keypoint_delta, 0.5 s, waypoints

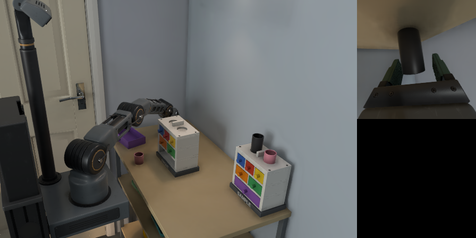R -24 801 1748, 22 63 74, -96 0 28, 67. Base. Camera 870, 1 42 91, 100 -2 0

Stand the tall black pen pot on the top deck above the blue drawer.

R500503500487501504511501497 B500500500
